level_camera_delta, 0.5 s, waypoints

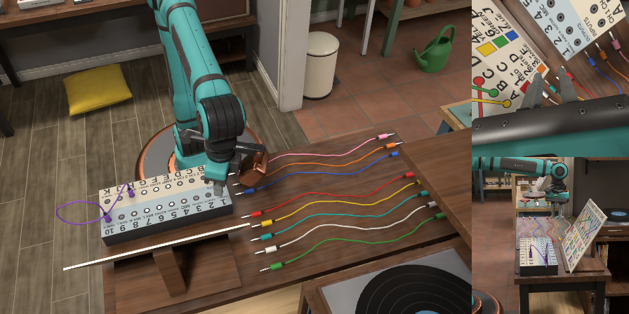R -80 753 588, -9 100 2, 20 0 98, 25. Camera 1726, -4 74 67, 100 6 0

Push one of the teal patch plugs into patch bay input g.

R612547471501460547500
